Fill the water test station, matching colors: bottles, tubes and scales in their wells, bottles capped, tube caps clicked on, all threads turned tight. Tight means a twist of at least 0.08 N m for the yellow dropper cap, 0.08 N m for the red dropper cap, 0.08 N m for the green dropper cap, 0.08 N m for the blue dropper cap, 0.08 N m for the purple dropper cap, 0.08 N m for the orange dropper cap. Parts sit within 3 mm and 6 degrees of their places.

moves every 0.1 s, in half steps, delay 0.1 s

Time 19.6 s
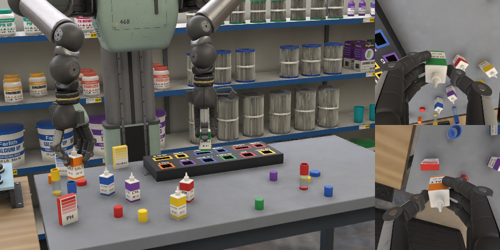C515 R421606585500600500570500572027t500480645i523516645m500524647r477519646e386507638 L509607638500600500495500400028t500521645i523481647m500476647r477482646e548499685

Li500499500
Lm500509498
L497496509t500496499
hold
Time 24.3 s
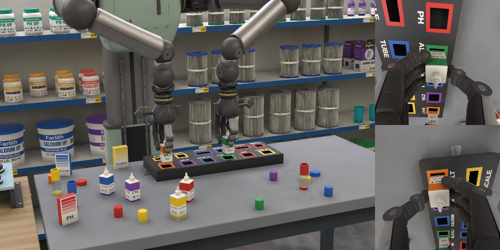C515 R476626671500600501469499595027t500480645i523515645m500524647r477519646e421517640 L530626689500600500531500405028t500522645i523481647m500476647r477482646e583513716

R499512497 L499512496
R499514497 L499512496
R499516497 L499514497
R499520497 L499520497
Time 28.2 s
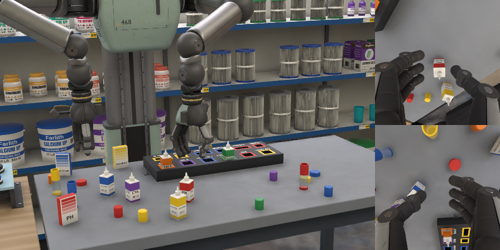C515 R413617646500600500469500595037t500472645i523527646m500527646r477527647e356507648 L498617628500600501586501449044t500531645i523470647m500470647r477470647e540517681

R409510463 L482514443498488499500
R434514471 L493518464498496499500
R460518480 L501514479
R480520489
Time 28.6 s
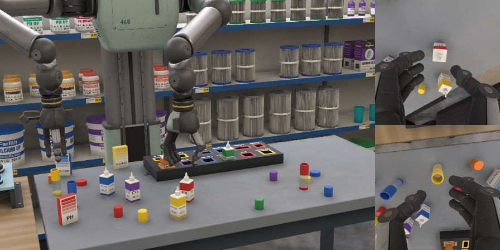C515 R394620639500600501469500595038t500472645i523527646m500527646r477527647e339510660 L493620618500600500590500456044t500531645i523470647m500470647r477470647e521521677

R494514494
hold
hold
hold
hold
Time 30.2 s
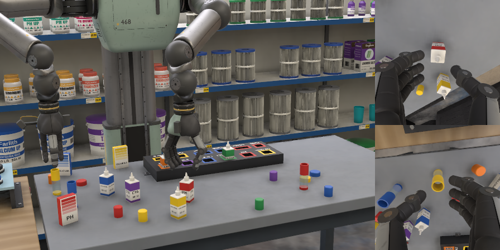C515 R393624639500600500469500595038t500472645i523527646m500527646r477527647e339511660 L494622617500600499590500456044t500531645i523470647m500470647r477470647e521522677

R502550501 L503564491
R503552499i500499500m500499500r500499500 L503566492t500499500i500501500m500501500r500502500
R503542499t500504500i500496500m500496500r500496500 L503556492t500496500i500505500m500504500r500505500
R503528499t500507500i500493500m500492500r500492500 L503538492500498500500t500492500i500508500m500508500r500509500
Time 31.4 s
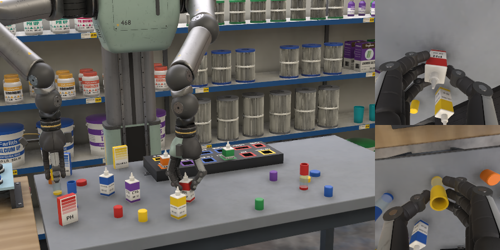C515 R393636639500600500469500595020t500484643i523514645m500521647r477513645e342518658 L494638617500600499590500457025t500518643i523479646m500476647r477491643e512534679

R501456498t500528484i500487495m500470488r500488495 L503498492t500490497i500506499m500518495r500497502
R503434499t500515493i500497500m500470490r500497500 L503484492t500493499i500502500m500521494r500496502
R510414501t500505500i500504504m500470491r500504504 L503462492t500494498i500501500m500519494
R518398508t500500502i500508504m500473492r500508504e470460526 L501440496502500501500t500495499i500498501m500512497r500496502
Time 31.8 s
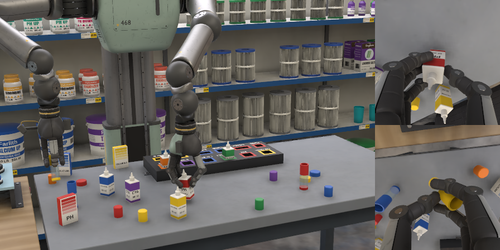C515 R394624639500600500470500595017t500496638i523499639m500531649r477499639e339514660 L494634617500600499590500457026t500518643i523485645m500474647r477490644e514532678

R548416527t500496503i500509504m500477493r500509504 L504416499t500496498i500496501m500510497r500496501
R582444545t500495502i500509503m500481494r500509503 L509400505t500497499r500495501e576416501
R599474555t500496502i500508503m500485496r500508503 L529414531502508501500i500496501r500497500e600414511
R605492557i500506502m500489497r500506502 L548440563502516501500i500497501m500515496r500499500e624426528
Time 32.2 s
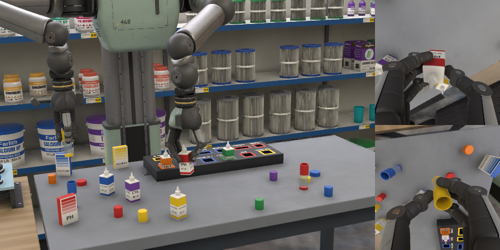C515 R406607647500600500469500595020t500485644i523509644m500523647r477508644e341508658 L495614619500600499590499456027t500519644i523484645m500474647r477486645e525519677

R610502563t500501500m500489498 L562468585502524501500t500493498i500499500m500516495r500502499
R611504565m500491498e609498442 L568490597502530501500t500491497m500517495r500504499
R609502565i500502501e624494447 L569502602502532501500r500503499
R609502565r500501501e645480454 L569504602502534501500t500493498i500499501r500501500
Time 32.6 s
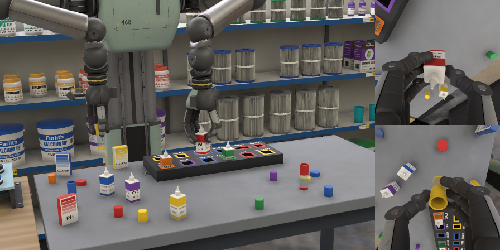C515 R432607663499600500469500595021t500481645i523513645m500520647r477513645e370507641 L511607641500600499578499438027t500519644i523484645m500475647r477488644e556507688

R608504562e648484468 L567506599502534501500t500495499i500498501m500515496r500499501
R608504562e648496481 L567504599502534501500r500498501
R607502564m500493498e653492497 L569506602502534501500i500497501m500512497
R608500562m500494498e656476513 L568502597502532501500t500495498i500496501m500510497
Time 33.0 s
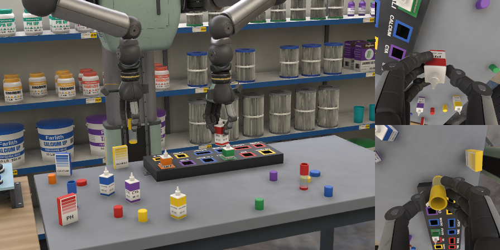C515 R456606677499600500470500595021t500481645i523514646m500520647r477514646e403505637 L526607664500600499559499419027t500520644i523484645m500476647r477487645e575504705

R607506564t500503499r500501500e648490525 L569508602503532499500t500496499m500509498
R606502560e632502535 L567504595501534498500m500510497e568502610
R602518560i500501500e623518542 L563520594503530499500t500497499i500497501m500512496e559514611
R593536555m500493498e613530547 L558540583502522501500t500496499
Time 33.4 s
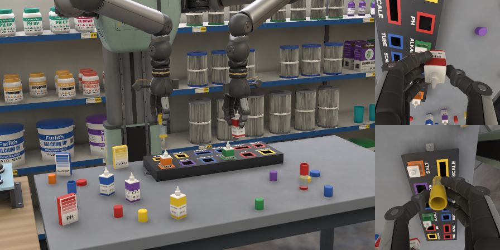C515 R477607689499600500470500595021t500481645i523514646m500520647r477514646e426504641 L539608684500600499540499408028t500521645i523483646m500475647r477487645e586504721

R567556538t500504499r500499500e583542541 L539558558502514501500m500511497e525508563
R535570516t500505498i500499499m500492497e547546529 L518570527m500511497r500498501e512532534
R510564501t500506498 L505562504t500494498e508536520
R499544496i500498500r500499500e511534510 L501544498
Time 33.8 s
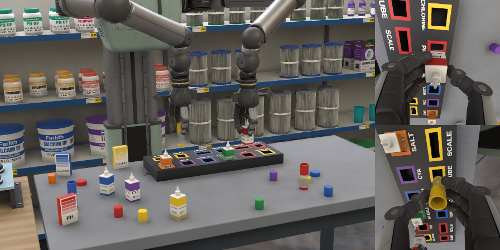C515 R489619697499600500470500595021t500481645i523514646m500520647r477514646e443513649 L547621695499600500532501405028t500521645i523482646m500476647r477486645e592510734

R499524496t500507498m500491498r500498500e504526506 L499522497
R501510498i500498500r500498499 L501510498t500495499
Ri500499500m500492498
Rt500505499r500500499
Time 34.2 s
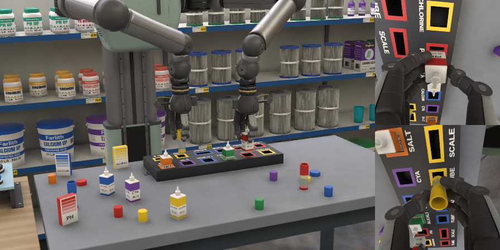C515 R489623697500600500469500595021t500482645i523513646m500520647r477512646e443519650 L547625695499600500532500405028t500521645i523482646m500476647r477485646e592513734

Rt500503499i500501500m500493498r500502500 L499502497
Rt500502499i500502500r500502501
R496504494m500494498r500502501 L498502495m500510497r500499500
R494504494 L498502495t500496499
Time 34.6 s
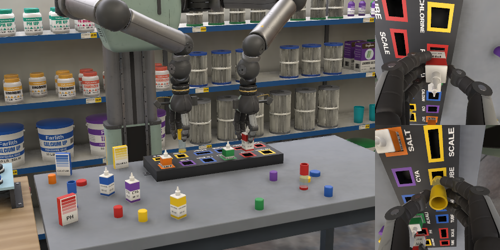C515 R490623697500600500469500595021t500481645i523514646m500520647r477513646e443519650 L547625695499600500532500405028t500521645i523482646m500476647r477485646e592513734

Rt500504499m500492498 Lm500509498
Rt500506498i500499500m500491498r500499500 L499502497r500499500
Rt500508497i500498499m500491497r500498499
hold
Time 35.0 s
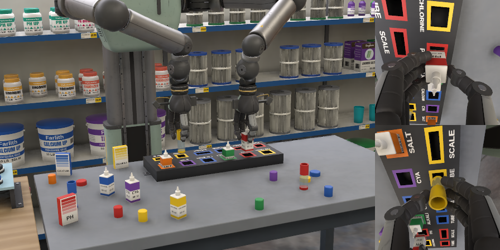C515 R489624697500600500469500595021t500481645i523514646m500520647r477514646e443519649 L546625695499600500532500405028t500522645i523482646m500476647r477484646e592513733

Rt500507498i500499500r500499500
R499508497 L499506496500502500500
R497518497499500502500t500508498i500499500m500490497r500499500 L499510497500504500500
R499520497t500507498m500491498 L501514498501506498500
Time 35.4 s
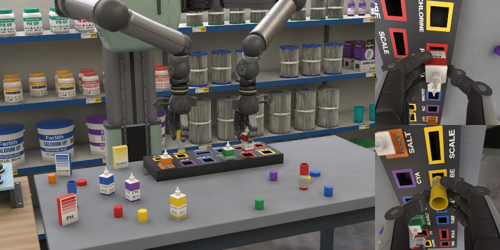C515 R489624697499600499469500595021t500482645i523513646m500520647r477512646e443519650 L546625695499600500531500405028t500522645i523482646m500476647r477484646e592513733

R501516498501500503500t500506498m500492498 L503514499501506498500
R499514497t500504499i500501500m500492498r500501500 L501514496
R499514497t500502500i500502501m500493498 L499512496
R499518497r500502501 L499512497
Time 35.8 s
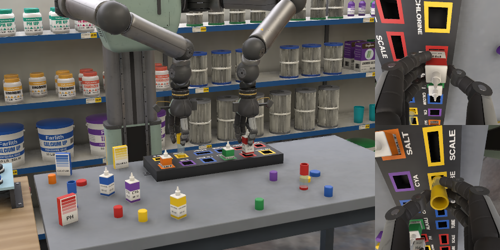C515 R489627697498600500469500595021t500482645i523513645m500521648r477512645e444521650 L547628695500600500528500404028t500522645i523482646m500476647r477484646e591514733

R499522497t500502499i500502501r500502501 L499514497
R499524497t500502499m500494498 L501520498
R499526496 L501524498
R501522496r500501500 L499524497
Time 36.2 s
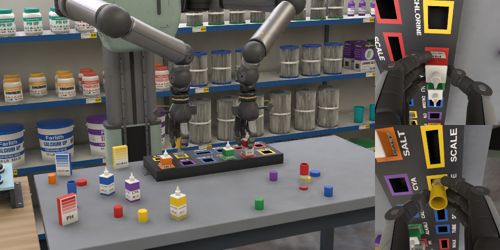C515 R488632697498600500469500595022t500481645i523514646m500520647r477514646e444524651 L547631695500600500529500404028t500522645i523482646m500476647r477484646e591516732

R501516498i500501500m500495499 L499524497
R499510497 L499520496
Rt500504499m500494499 L499516496
Ri500499500m500493498 L499510497
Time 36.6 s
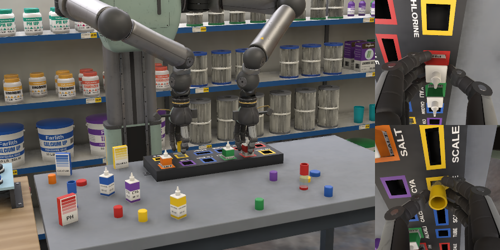C515 R489634697498600500469500595022t500481645i523515646m500520648r477514646e444526652 L547635695500600500528500404028t500522645i523482646m500476647r477484646e590518731

Rr500499500
Rm500494498
Rm500495498
Rt500503499i500501500r500501500
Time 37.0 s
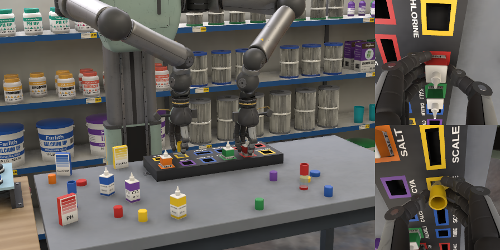C515 R489634697498600500469500595021t500481646i523514646m500520648r477514646e444526652 L547636695500600500529500404028t500522645i523482646m500476647r477484646e590519731

Rr500501500
Rm500495499
R500504500 L501504498
Rt500504499i500499500m500493499r500499500
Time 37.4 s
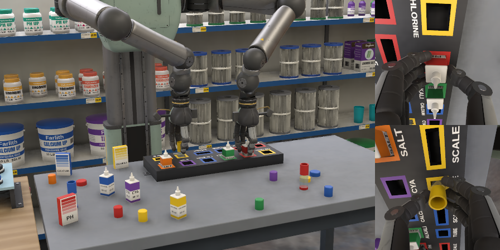C515 R489634697498600500469500595022t500481645i523515646m500520647r477515646e444526652 L547636695500600500528500404028t500522645i523482646m500476647r477484646e590519731

Rm500493498
Rm500494498
Rm500495498
Rt500502499m500497499 Lt500497499m500506498
Rt500501500m500499500 L501504498t500499500i500499500m500501500
R499504497t500499500i500501500m500500501r500501500 Lt500501500m500499500
Rm500501500 Lr500499500
Rt500498500i500502500r500502500 L499504496t500501500i500498500m500499500r500498500
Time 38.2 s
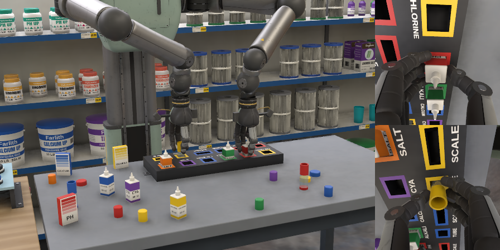C515 R489634697498600500469500595024t500480646i523515646m500521648r477514646e444526652 L547636696500600500529500404031t500523645i523482646m500474647r477484646e590519731

Ri500502500m500501499r500502500 Lt500502500
Rt500496500i500505500m500504500r500505500 Lt500504500i500495500m500496500r500495500
Rt500493499i500509500m500506499r500509500 Lt500507499i500489500m500493499r500488500
R501500496i500509500r500510500 L499500497t500507500i500487500m500493499r500485501
R501488498m500503499 L499490497i500488500m500497499r500485501
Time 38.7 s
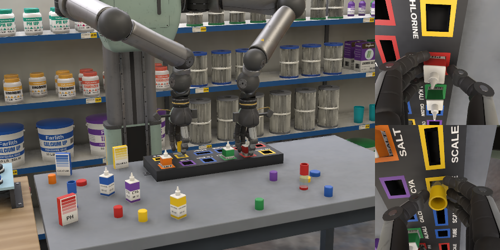C515 R489634697498600500469500595032t500475645i523521646m500525647r477520646e444526652 L547636695500600500529500404039t500527645i523475646m500470647r477477645e590519731

R498470495t500500499i500502500m500498500r500502500 L501474498t500503500i500496500m500501500r500495501
R491446489t500498500i500503500m500501500r500503500 L501454496i500501500r500501500
R479434476500504500500t500496500i500505500m500504500r500505500 L506438483500500500500t500499500r500503500
R455442446500516500500 L521434457500498500500i500504500m500504500r500504500
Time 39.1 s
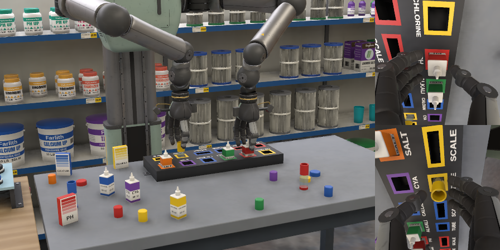C515 R488627696498600500469500595035t500473645i523525646m500526647r477525646e443521650 L547630695500600500528500404044t500530645i523468646m500469647r477469646e591516733

R430458419500528500500m500503500e418458457 L537444428500496500500t500495499i500501500m500502500r500501500
R419482404501534498500e398468459 L548470409502492501500t500499500m500501500e495472484
R414498399501538498500 L555490396502490501500i500502500m500502500r500502500e488484468
R414504399500540500500 L558500393500490500500t500492498i500504499m500505499r500504499e483490463
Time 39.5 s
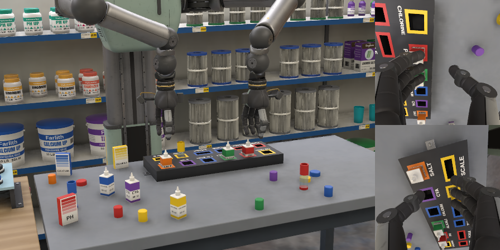C515 R475617682499600499488501599043t500469645i523530646m500530647r477530646e424513640 L555618682499600500532500405039t500528645i523471646m500471647r477471646e591509730

R414504401500542500500 L562504394501490498500t500501500i500499500m500501500r500500501
R417504404500540500500 L560502398501490498500t500501500i500501500r500501500
R414504401500540500500 L559502396498488499500i500500501
R415502401500540500500 L557504397498488499500
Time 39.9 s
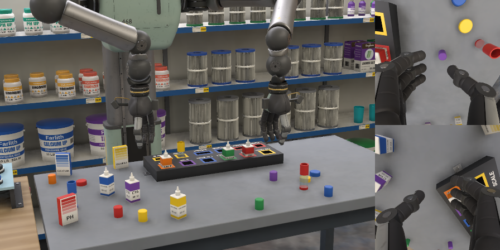C515 R456617660499600500519500598043t500469645i523530646m500530647r477530646e397511637 L568617659499600501539501408035t500526644i523472646m500474646r477472647e584509717

R418504406500536500500e400486514 L556508405501490498500
R429506418500528500500e418488516 L549512418501492498500
R446510437500520500500 L538520437
R466512457500510500500 L528524461
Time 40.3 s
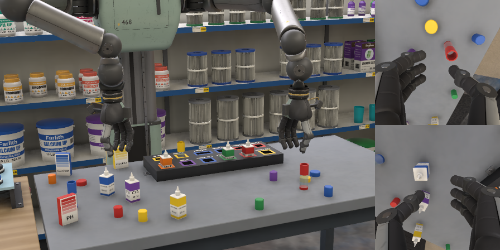C515 R438618641500600500544500590043t500469645i523530646m500530647r477530646e376509639 L579618639499600501546501411038t500528645i523473647m500473647r477473646e572514701

R481512475500504500500 L517524481498498499500
R493508489 L512516489498498499500
L508508494
hold
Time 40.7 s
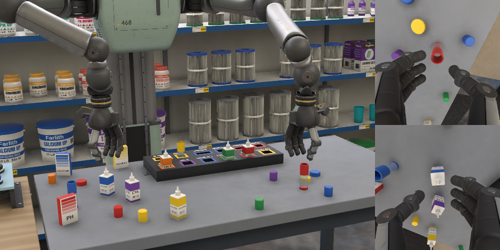C515 R433619634500600500549500587043t500469645i523530646m500530647r477530646e372510641 L582622634500600500547500412038t500528645i523473647m500473647r477473646e566519696

hold
hold
hold
L504506495
L506506496
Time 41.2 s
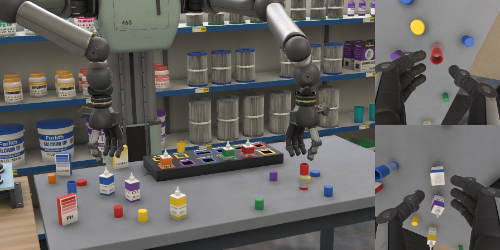C515 R433619634500600500549500587043t500469645i523530646m500530647r477530646e372510641 L582622634500600500547500412038t500528645i523473647m500473647r477473646e566518696

hold
hold
hold
R499514497 L504514495
R498526499 L504526495
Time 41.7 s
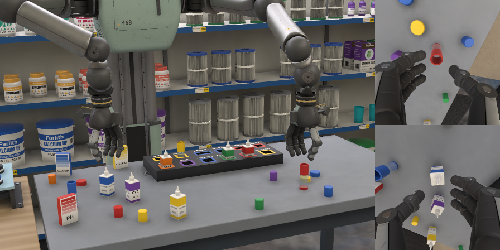C515 R433619634500600500549500587043t500469645i523530646m500530647r477530646e372510641 L582622634500600500547500412038t500528645i523473647m500473647r477473646e566519696

R498542499 L502540494
R499556497e502520501 L504550495
R499562497e502522501 L504558495
R499560497t500501500i500499500m500498500r500499500e504526501 L504558493t500499500i500502500m500502500r500501500
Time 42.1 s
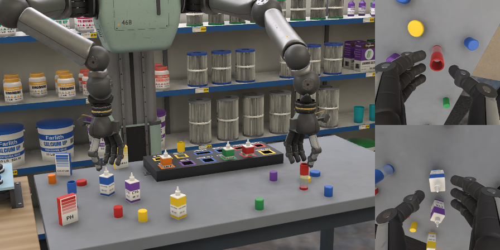C515 R432627635500600500549500587043t500469645i523530646m500530647r477530646e374514640 L582628635500600500547500412038t500528645i523473647m500473647r477473646e563523695

R501548498t500505500i500495500m500494500r500495500 L504546493t500495500i500505500m500505500r500505500
R501530496t500508500i500492500m500491500r500492500 L504530493t500492500i500509500m500508500r500508500
R501516498t500507500i500490500m500494500r500490500 Lt500490500i500505500m500510500r500510500
Ri500495500m500494500r500495500 Lt500496500i500505500m500505500r500504500
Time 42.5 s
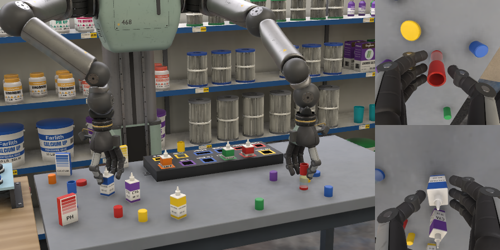C515 R432637635500600500549500587035t500472645i523526646m500525647r477526646e376520640 L582637634500600500547500412031t500525645i523477647m500477647r477477646e558530693

Rt500502500i500496500r500495500 Lt500496500i500505500m500505500r500504500
Rt500515495i500494498m500491497r500494498 Lt500493498i500504499m500504499r500502499
Rt500530486i500486495m500483494r500486495 Lt500479490i500511496m500512495r500510496
Rt500535481i500484493m500479491r500484493 L504506493t500468482i500516493m500519492r500516493
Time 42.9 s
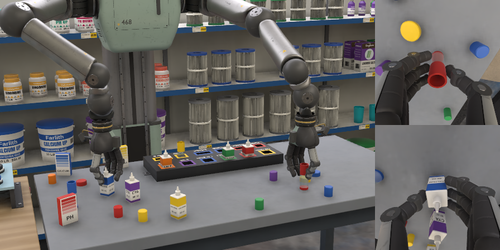C515 R432637635500600500549500587027t500478644i523518646m500522647r477518646e376520640 L582637635500600499547500412022t500520645i523483646m500480647r477483646e558530693

Rt500527486i500490496r500490496 L504494493t500474486i500512495m500519492r500513495
R501502498t500519491i500497500m500475492r500496499 L504478493t500481491m500525491r500508498
R501492498t500512496i500504504m500476494r500502503 L504452495t500490496i500501500m500525492r500501501
R501476498t500509498i500506504m500477494r500504503 L503426497t500493499i500498502m500524493r500498502
